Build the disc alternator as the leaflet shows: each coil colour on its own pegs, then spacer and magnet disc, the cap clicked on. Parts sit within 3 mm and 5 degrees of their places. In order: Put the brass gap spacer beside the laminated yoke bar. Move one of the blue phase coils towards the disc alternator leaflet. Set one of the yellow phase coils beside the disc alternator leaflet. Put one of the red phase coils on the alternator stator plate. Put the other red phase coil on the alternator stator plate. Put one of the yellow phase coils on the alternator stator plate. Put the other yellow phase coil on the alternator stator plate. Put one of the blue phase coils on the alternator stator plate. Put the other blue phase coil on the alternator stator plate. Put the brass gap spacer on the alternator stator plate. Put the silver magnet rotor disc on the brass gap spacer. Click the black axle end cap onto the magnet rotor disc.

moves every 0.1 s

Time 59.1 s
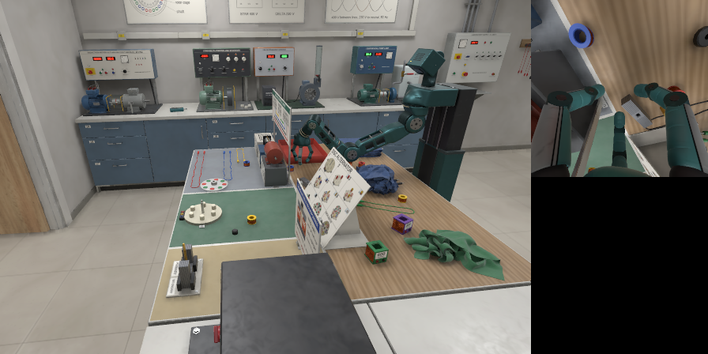C526 R549666642500600500572500430051t500466652i529517653m471517653e613649631

R500508500e499510500
R500504500
hold
hold
hold
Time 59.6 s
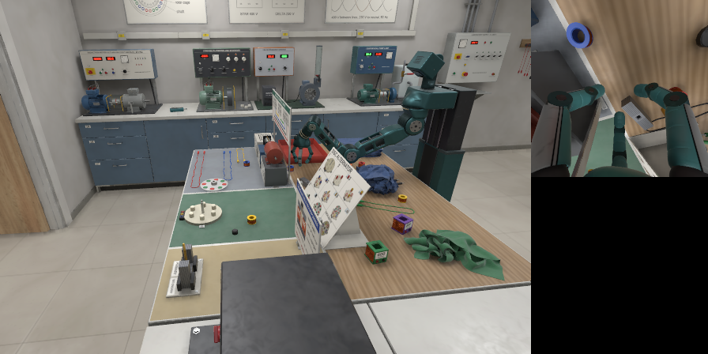C526 R549667642500600500572500430051t500466652i529517653m471517653e613651631

R497505509
R493509520
R489515531500501500500
R486520538500503501500
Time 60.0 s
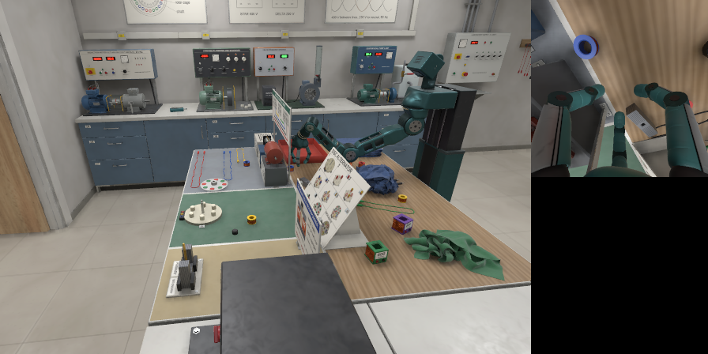C526 R547671649500600500571499430051t500466652i529517653m471517653e613651635

R485522541500504502500
R484521539500504502500
R483515528
R482510516501501500500
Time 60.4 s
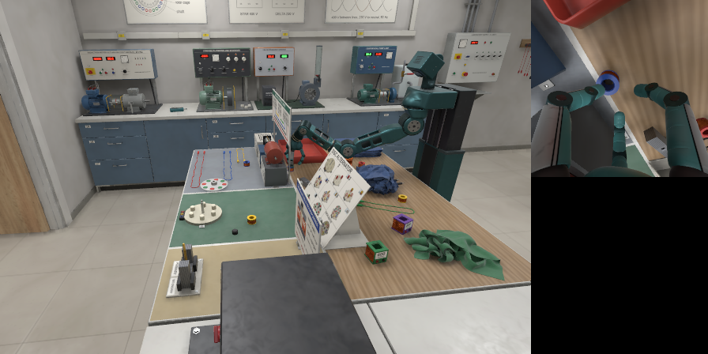C526 R540679665499600499568500427051t500466652i529517653m471517653e612648643

R488504506
R495501501501500500500
hold
hold
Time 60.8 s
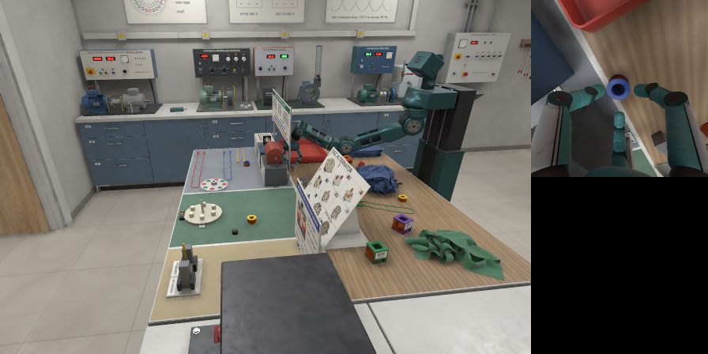C526 R537680666500600500568500426051t500466652i529517653m471517653e610644644

R501504502
R501508505
R501509506
R500508505
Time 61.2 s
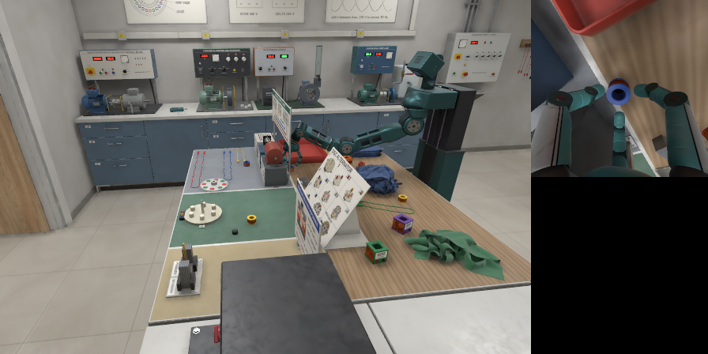C526 R537683668500600500568500426051t500466652i529517653m471517653e611646645

R500508503
R501508501
R501507500
R500505500
